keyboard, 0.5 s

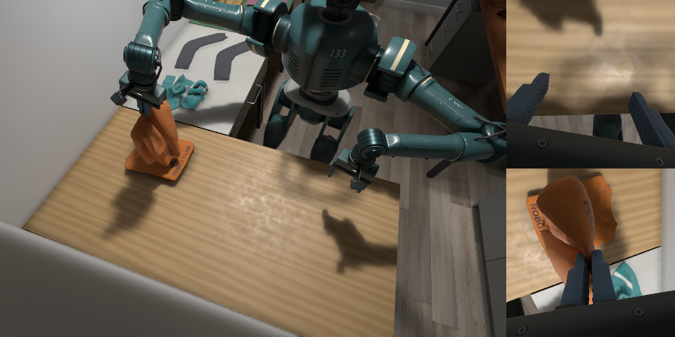R -324 581 536, -32 94 8, -90 -33 28, 6. L 305 722 372, 1 100 0, -83 1 56, 90. Base. Camera 1673, 1 87 50, 100 -1 0

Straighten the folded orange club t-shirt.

R> d44 f4 s16 k3 l10
